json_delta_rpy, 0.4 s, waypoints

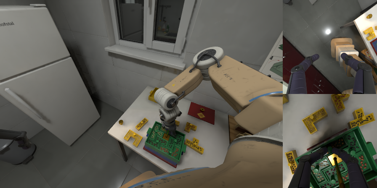R 279 -311 905, 2 -23 -97, -100 -10 0, 9, tips 0 -13 146, 0 12 146. L 341 265 1165, 0 0 -100, 0 -100 0, 59, tips 0 38 146, 0 -38 146. Base. Head -26 43. Camera 91 -36 1481, 66 -32 -68, -44 -90 0

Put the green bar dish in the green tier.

{"right": {"position": {"x": 0.2, "y": -0.3, "z": -1.9}, "rotation": {"roll": 0.0, "pitch": -0.1, "yaw": 0.0}, "thumb": {"thumb_x": 0.0, "thumb_y": -1.3, "thumb_z": 0.0}, "index": {"index_x": 0.0, "index_y": 1.1, "index_z": 0.0}}, "left": {"position": {"x": -0.3, "y": 0.1, "z": 0.1}, "thumb": {"thumb_x": 0.0, "thumb_y": 0.2, "thumb_z": 0.0}, "index": {"index_x": 0.0, "index_y": -0.1, "index_z": 0.1}}}
